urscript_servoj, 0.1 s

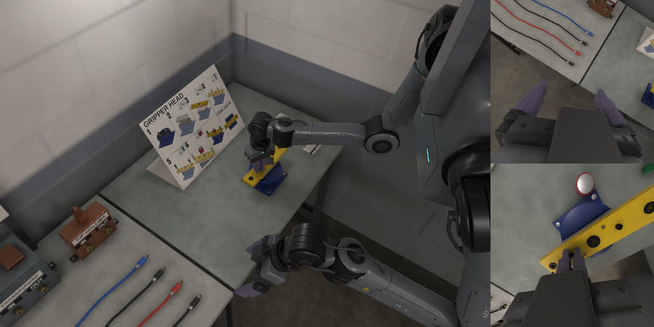R joints 7 -1 -3 82 14 -89 37, 469 -240 106, 0 0 -100, -74 -68 0, 9. L joints -22 7 -7 136 9 -79 0, 400 237 305, 57 0 -82, 0 -100 0, 94. Torso joints 693. Base. Camera 321 598 1116, 15 -64 -76, -97 -23 0
servoj([0.1141, -0.0095, -0.0539, 1.4389, 0.2363, -1.5512, 0.6470]) # right
rq_move(231) # right
servoj([-0.3864, 0.1235, -0.1137, 2.3795, 0.1597, -1.3839, 0.0067]) # left
rq_move(0) # left
set_torso([0.693])
set_base([0.000, 0.000, 0.0000])

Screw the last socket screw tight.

servoj([0.1296, -0.0198, -0.0917, 1.4217, 0.4704, -1.5495, 0.9229]) # right
rq_move(255) # right
servoj([-0.3870, 0.1242, -0.1141, 2.3791, 0.1599, -1.3831, 0.0071]) # left
